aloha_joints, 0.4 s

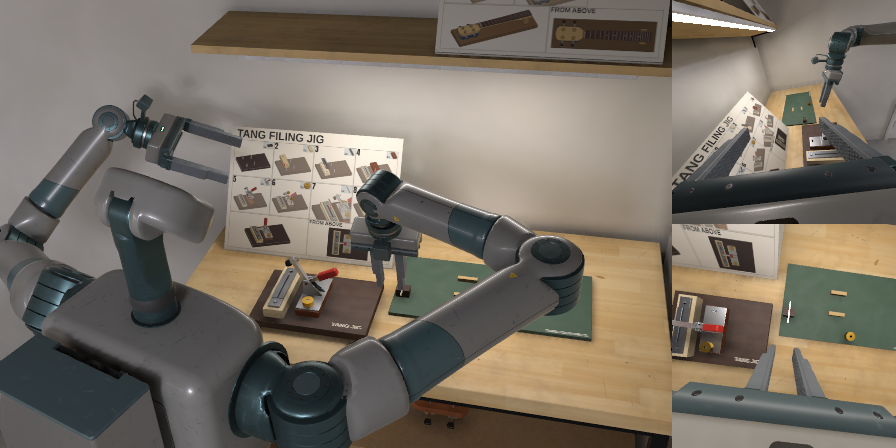R joints 95 30 -88 114 -99 86 69, 596 -71 124, 26 8 -96, 27 -96 -1, 32. L joints 43 63 -12 104 118 -68 141, 609 326 304, 42 -84 -34, -90 -42 -8, 128. Torso joints 686. Base. Camera -518 -695 1114, 69 47 -55, 53 -85 -6
[0.758, 1.105, -0.214, 1.821, 2.052, -1.185, 2.464, 1.00, 1.661, 0.523, -1.536, 1.984, -1.725, 1.497, 1.196, 0.25, 0.686, 0.000, 0.000, 0.000]

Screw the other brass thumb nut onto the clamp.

[0.744, 1.105, -0.211, 1.821, 2.053, -1.180, 2.454, 1.00, 1.635, 0.614, -1.572, 1.708, -1.610, 1.503, 0.506, 0.25, 0.690, 0.000, 0.000, 0.000]
